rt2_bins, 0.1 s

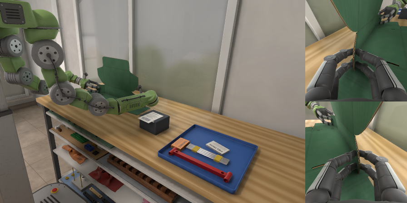R 639 -187 39, 44 83 -35, 89 -44 9, 0, tips 18 -4 145, 18 9 145, -18 10 143, -18 -3 144. L 634 192 40, 46 -82 -35, -88 -46 -10, 0, tips 19 3 145, 18 -10 145, -18 -10 144, -18 3 145. Base. Camera -317 -994 508, 77 53 -36, 58 -81 3

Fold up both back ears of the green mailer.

0 127 130 128 131 136 117 255 128 128 128 128 128 128 128 128 128 128 128 128 127 126 128 125 136 139 255 128 128 128 128 128 128 128 128 128 128 128 128 128 128 128
